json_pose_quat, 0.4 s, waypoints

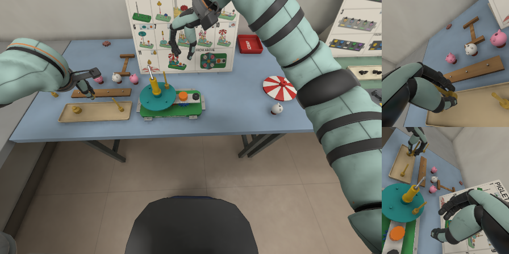R 579 31 196, -3 2 -100, 51 86 1, 26, tips 12 20 105, 20 59 105, 5 59 105. L 512 341 95, 1 1 -100, -81 -59 -1, 8, tips 12 -29 104, 21 -49 106, 5 -51 105. Base. Head 1 46. Camera 213 3 440, 47 1 -88, 2 -100 0
{"right": {"position": [0.579, 0.031, 0.196], "rotation": [0.017, -0.262, -0.965, -0.007], "gripper": 0.026, "thumb": [0.012, 0.020, 0.105], "index": [0.020, 0.059, 0.105], "middle": [0.005, 0.059, 0.105]}, "left": {"position": [0.512, 0.341, 0.095], "rotation": [0.005, -0.892, 0.452, -0.001], "gripper": 0.008, "thumb": [0.012, -0.029, 0.104], "index": [0.021, -0.049, 0.106], "middle": [0.005, -0.051, 0.105]}, "base": [0.000, 0.000, 0.000], "head": [0.017, 0.803]}

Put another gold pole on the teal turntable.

{"right": {"rotation": [0.017, -0.262, -0.965, -0.008]}, "left": {"position": [0.511, 0.246, 0.114], "rotation": [0.002, -0.843, 0.537, -0.002], "gripper": 0.000, "thumb": [0.013, -0.039, 0.101], "index": [0.019, -0.043, 0.104], "middle": [0.005, -0.046, 0.103]}}
